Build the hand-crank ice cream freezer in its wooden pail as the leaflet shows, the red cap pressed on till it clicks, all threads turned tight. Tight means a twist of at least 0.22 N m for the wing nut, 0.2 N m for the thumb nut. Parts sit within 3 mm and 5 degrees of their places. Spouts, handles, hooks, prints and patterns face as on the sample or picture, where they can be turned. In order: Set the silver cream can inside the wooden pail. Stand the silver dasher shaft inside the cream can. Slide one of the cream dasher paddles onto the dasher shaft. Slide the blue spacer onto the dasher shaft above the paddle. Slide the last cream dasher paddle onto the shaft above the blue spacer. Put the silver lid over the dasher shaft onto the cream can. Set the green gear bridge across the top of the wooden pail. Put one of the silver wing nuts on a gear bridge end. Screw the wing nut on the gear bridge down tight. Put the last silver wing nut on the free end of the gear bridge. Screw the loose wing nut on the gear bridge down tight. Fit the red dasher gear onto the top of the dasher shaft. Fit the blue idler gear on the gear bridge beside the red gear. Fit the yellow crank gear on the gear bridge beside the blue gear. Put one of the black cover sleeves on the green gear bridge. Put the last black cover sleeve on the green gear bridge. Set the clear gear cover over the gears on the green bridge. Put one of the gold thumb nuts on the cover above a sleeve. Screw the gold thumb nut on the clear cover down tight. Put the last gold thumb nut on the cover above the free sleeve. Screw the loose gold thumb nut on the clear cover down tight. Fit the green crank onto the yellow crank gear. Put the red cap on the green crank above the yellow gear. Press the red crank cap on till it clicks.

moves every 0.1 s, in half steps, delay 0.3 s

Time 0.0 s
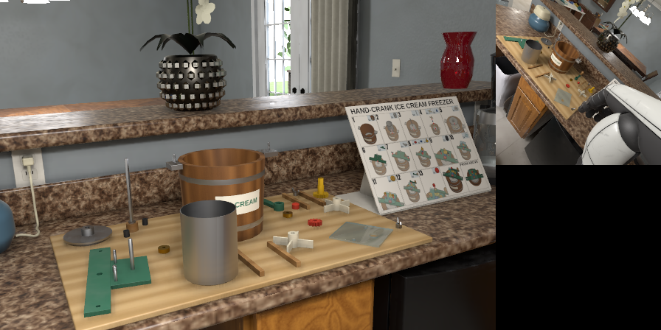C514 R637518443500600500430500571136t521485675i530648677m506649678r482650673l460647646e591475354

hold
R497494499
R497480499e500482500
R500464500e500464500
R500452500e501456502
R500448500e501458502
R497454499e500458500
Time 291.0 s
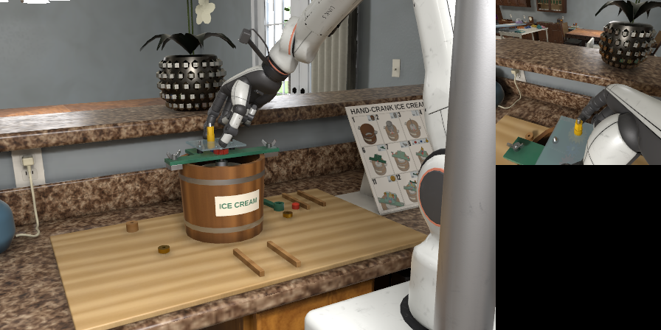C514 R482550531454586478457500590056t522515677i522619678m509564588r486561580l469559572e563462425

hold
hold
hold
Rm500500501
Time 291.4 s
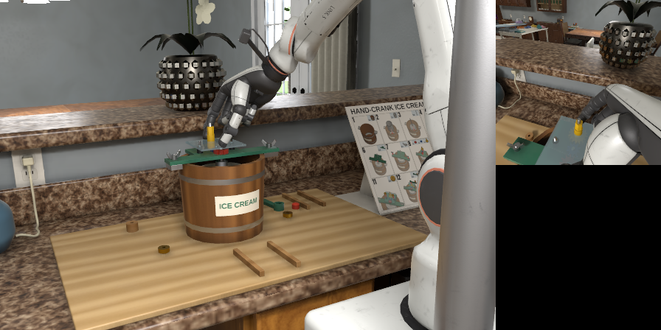C514 R482550530454586478457500590056t522515677i522619678m509564589r486561580l469559572e563462425

Rt500520498i501480498m500499504r500499502l501499502
Rt499505500i499495500m500499508r500499505l501499505
Rt499494500i499505500m500497512r500495510l502496509
Rt499492500i499506500m500498511r500497511l501497509
Rt499491499i500508499m500500508
Rt499493499i500506499m500501504r500500503
Ri500502499r500500502l500500502
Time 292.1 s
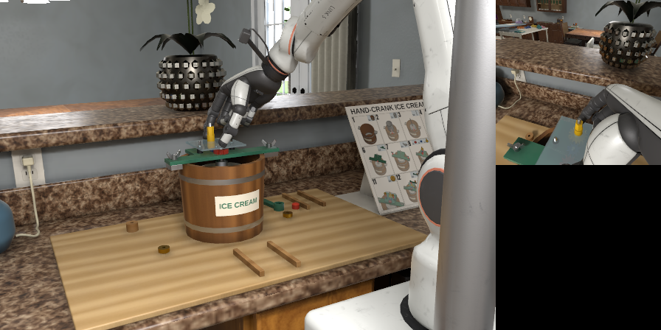C514 R482550530454586478457500590059t522511677i521622679m509561601r486557590l470555581e563462425

Rt500501500i500499500
hold
hold
Rt500502500
hold
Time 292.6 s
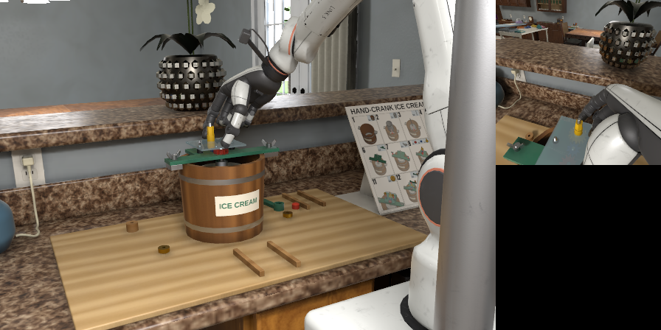C514 R482550530454586478457500590066t521507676i522626678m509562605r486557594l470555585e563462425

hold
hold
R502494499
R502490499
R501490497
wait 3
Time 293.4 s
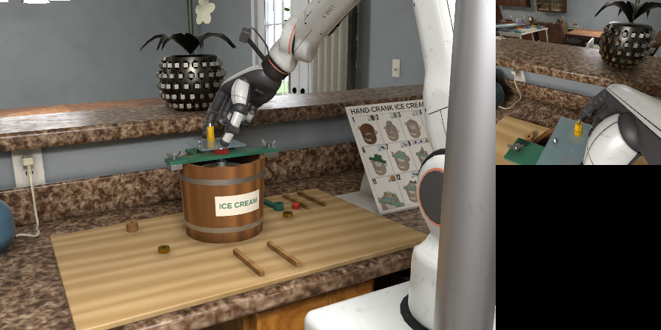C514 R482549531454586478457500590065t521508676i522626678m509562605r486557594l470555585e563462424

hold
R504498499
hold
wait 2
R503488497
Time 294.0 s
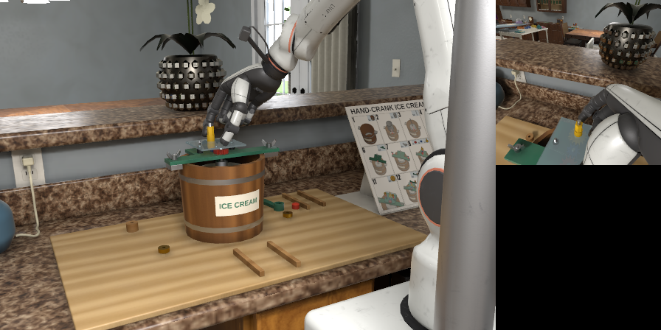C514 R482549531454586478457500590065t521508676i522626678m509562605r486557594l470555585e563462424

R503476497
R502460499
R502452499
R501456497
R501470497
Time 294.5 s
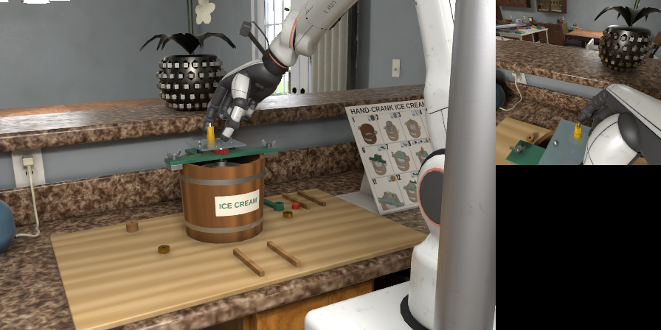C514 R482544531454586478457500590065t521508676i522626678m509562605r486557594l470555585e564461423

R501486497
hold
hold
hold
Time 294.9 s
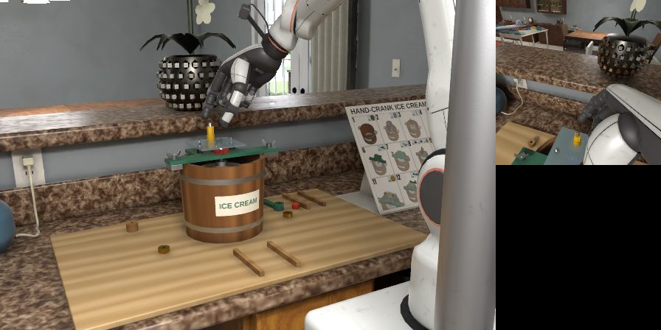C514 R482538530454586478457500591065t521508676i522626678m509562605r486557594l470555585e564461421

Rt500497501i500503501
Rt500490501i500511501
Rt500484500i500516500
Rt500484499i500514499
Rt500486498i500511498
hold
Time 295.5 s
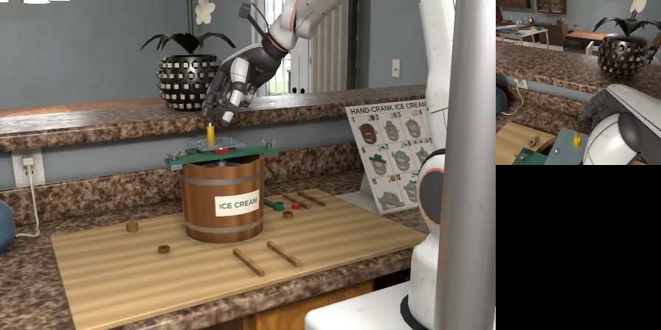C514 R482538530454586478457500590081t521498677i521637679m509562605r486557594l470555585e564461421

hold
hold
R502498493t500503501i500497501
R499500487502502499500t500508502i500491501
R495500476503506497500t500511502i500488501
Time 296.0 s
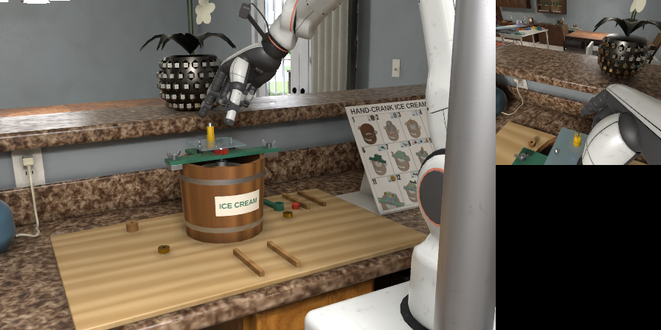C514 R482538530454586478457500590099t521484675i521646677m509562605r486557594l470555585e564461421

R493502464505510496500t500512501i500489500
R490504452507512495500t500510500i500490500
R488508442507514495500t500509499i500490499
R486512437506516493500t500509500i500490500
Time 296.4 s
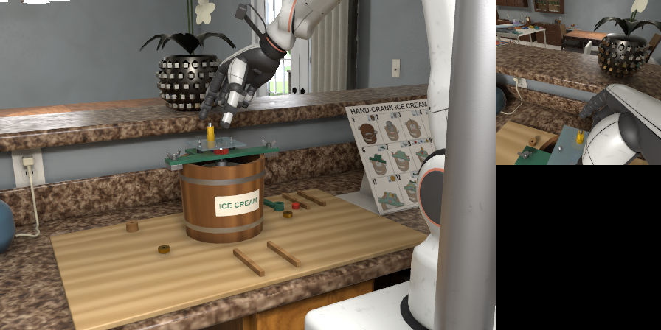C514 R481539525455588483462499593078t521497677i521632678m509562605r486557594l470555585e566460416

R485514433505518492500t500510500i500489500
R487514439505516492500t500511500i500487495
R489514449506512493500t500509499i500488491
R490516452504512494500t500509499i501489483
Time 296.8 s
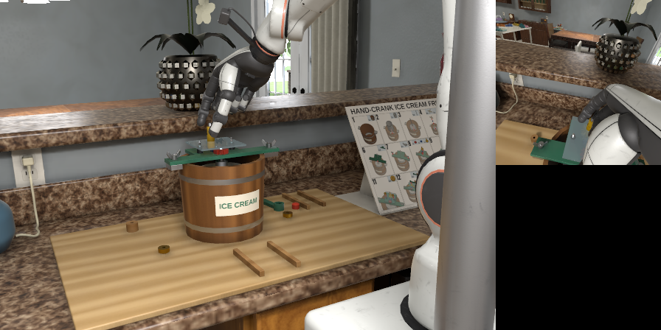C514 R478542513457590492473496596062t521508677i521620678m509562605r486557594l470555585e570458403

R490518452502512495500t500508495i502489483
R489518455502514495500t500510488i502490489
R489520455502514493500t501510483i501497496
R488524451503514492500t500506488i500497499
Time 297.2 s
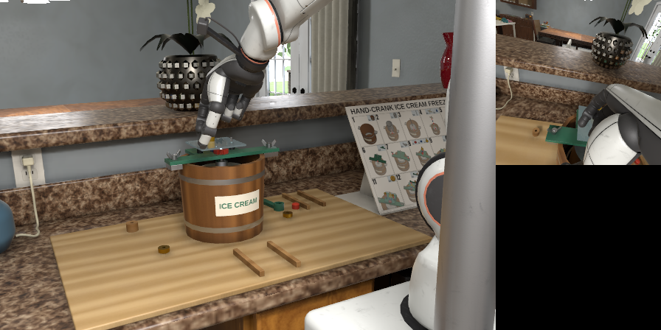C514 R475545503461592500482493598041t522520675i523602661m509562605r486557594l470555585e575457396

R486526447503516492500t501507490i500497500
R484532446503516490500t500505498i500499500
R481536445503518490500t500505500i501494498m500500498r500501498l500501498
R479542446502518489500t501500498i500499500m500500501r500501500l500501500
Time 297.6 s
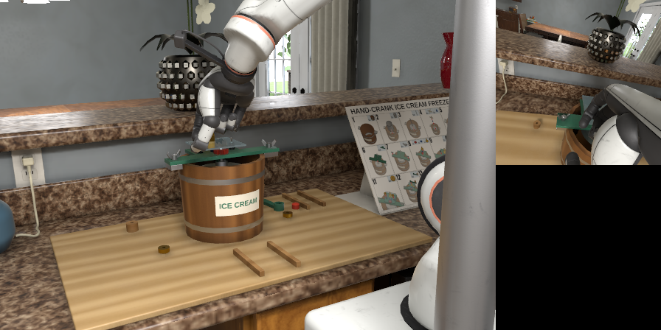C514 R472550492466594506493491599027t522531659i524596657m509562605r486557594l470555585e577457395

R479544450500516489500t501501497
R479550457498516488500r500500501l501500501
R479558463498518488500t501504499
R479564478495516487500
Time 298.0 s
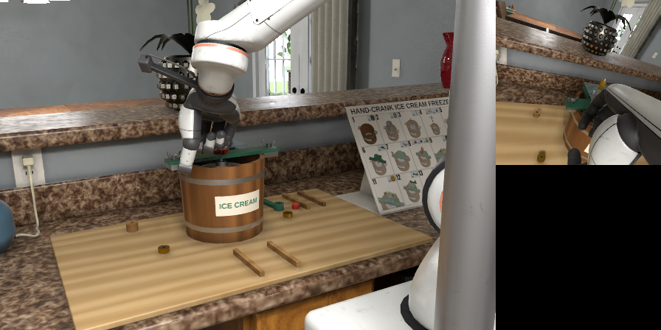C514 R468559481474596513506488599022t523534656i524594656m509562605r486558593l470556584e572457399

R477566492493514488500
R479566508491514487500t500501500
R480562521491512488500
R482556531489510489500
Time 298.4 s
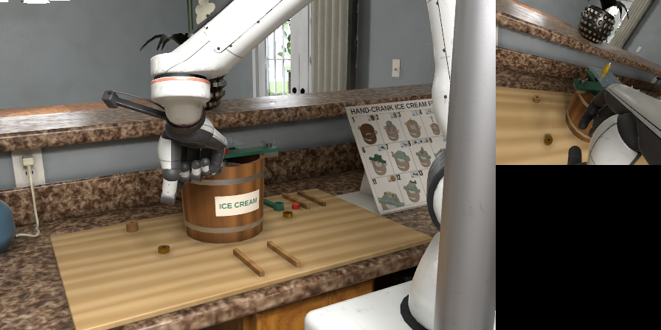C514 R463575475487598513519490598019t524538655i524595657m509562606r486558594l470556585e555459404

R483554539488510490500
R484550541489510494500
R485546538491508493500
R489538528494506496500
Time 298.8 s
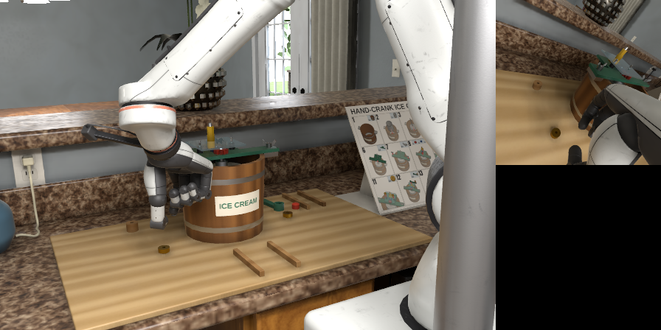C514 R459588482497600505527497596019t524538655i524595657m509562606r486558594l470556585e538466412

R494532517497504499500
R498524507
R501514502500500500500
R502506499
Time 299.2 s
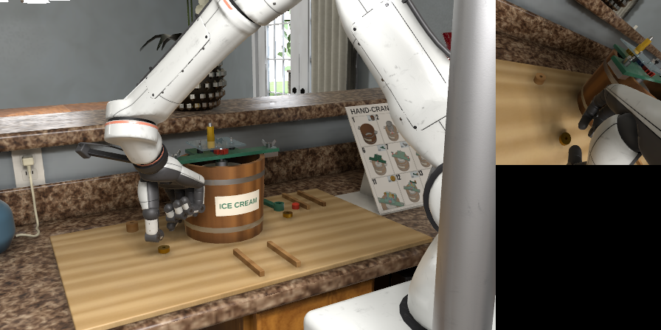C514 R456597488500600500531500595019t524538655i524595657m509562606r486558594l470556585e528472418

hold
hold
hold
R504498499
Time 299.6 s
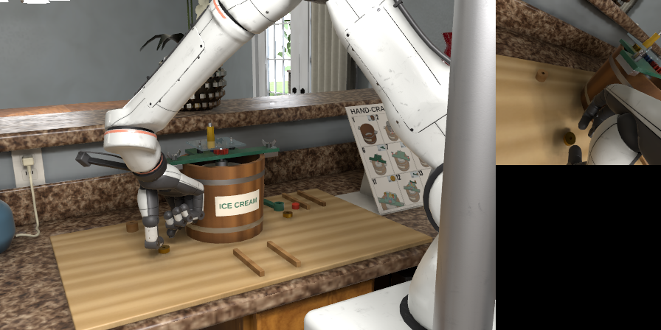C514 R456599488500600500531500595019t524538655i524595657m509562606r486558594l470556585e527473419

R503500501
R501504502
R500506504500502500500
R500506504500504500500
R500508504
R501508502
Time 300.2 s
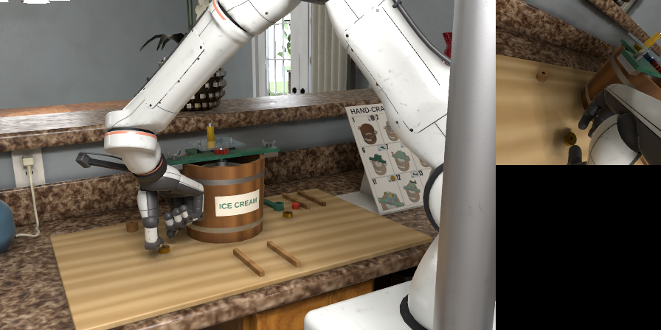C514 R456600488500600500531500595019t524538655i524595657m509562606r486558594l470556585e526474420

R502508499
R502508499
R502510499
R502510499
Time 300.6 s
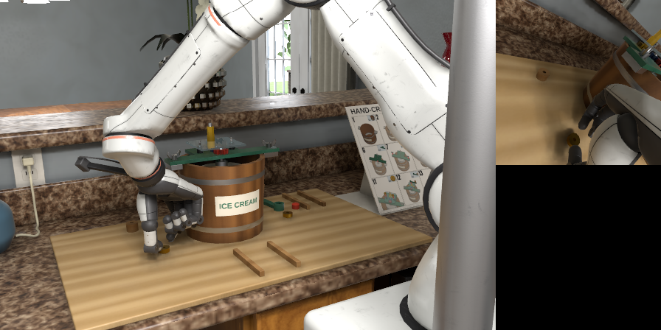C514 R456602489501600500532500595019t524538655i524595657m509562606r486558594l470556585e525475420

R502508499501502502500
R502508499
R504510499
R504510499
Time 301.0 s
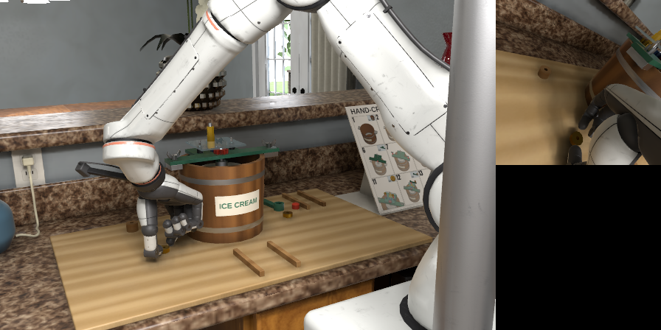C514 R455605489500600500533500594019t524538655i524595657m509562606r486558594l470556585e523476421

R502496499
Ri500501501
hold
hold
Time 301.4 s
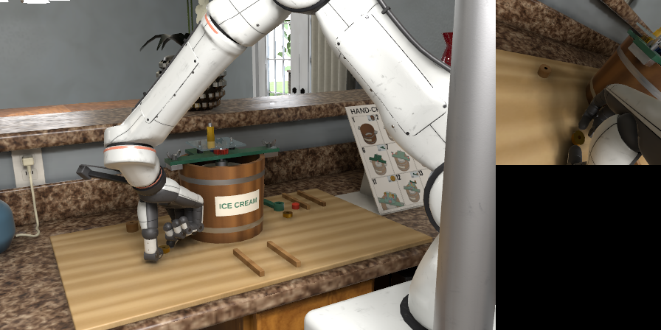C514 R455605489500600500533500594019t524538655i524594656m509562606r486558594l470556585e523477421

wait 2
Rt500504500i500496500
Rt500505500i500495500
Ri500495500
Ri500495500
Rt500501500i500495500
